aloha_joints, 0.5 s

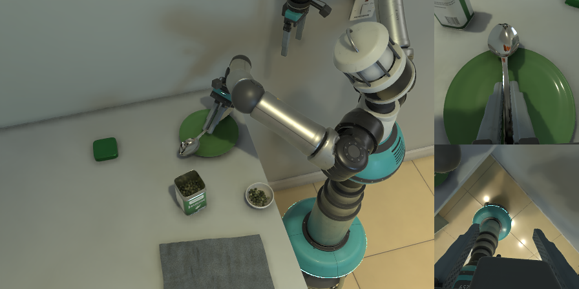R joints 145 34 -112 99 -45 96 -122, 333 -107 256, 0 0 -100, 0 -100 0, 80. L joints 111 9 -129 84 93 -100 -30, 454 177 41, 5 72 -69, 100 -7 0, 10. Torso joints 191. Camera -71 867 1160, 34 -47 -81, -82 -57 -1
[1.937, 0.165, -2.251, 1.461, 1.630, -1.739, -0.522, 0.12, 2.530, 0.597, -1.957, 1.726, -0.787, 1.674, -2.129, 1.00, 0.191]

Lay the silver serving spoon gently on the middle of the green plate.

[1.925, 0.168, -2.256, 1.467, 1.621, -1.732, -0.512, 0.00, 2.530, 0.597, -1.957, 1.726, -0.787, 1.674, -2.129, 1.00, 0.191]
